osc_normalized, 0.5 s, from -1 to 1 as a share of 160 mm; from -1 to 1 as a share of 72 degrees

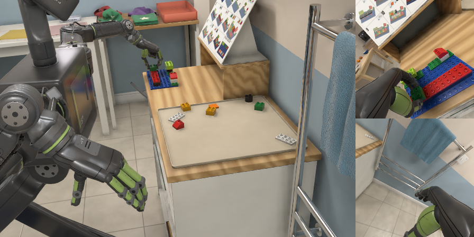R 240 -440 243, 0 0 -100, 100 0 0, 96, tips 15 -12 123, 21 106 124, 4 106 125, -13 107 122, -28 104 102. L 237 758 55, 1 1 -100, -99 -17 -2, 25, tips 16 -28 124, 24 -68 125, 7 -68 125, -10 -43 56, -22 -42 51. Base. Camera 390 -976 679, -3 88 -47, 100 0 -6

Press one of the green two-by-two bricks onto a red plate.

[-0.002, -0.011, -0.004, 0.000, 0.000, 0.000, -1.00, 0.000, 0.000, 0.000, 0.000, 0.000, 0.000, 0.000, 0.000, 0.000, 0.000, 0.000, 0.000, 0.000, 0.000, 0.000, -0.011, -0.002, -0.065, 0.000, 0.000, 0.000, 0.79, 0.000, 0.000, 0.000, 0.000, 0.000, 0.000, 0.000, 0.000, 0.000, 0.000, 0.000, 0.000, 0.000, 0.000, 0.000, 0.000, 0.000, 0.000]
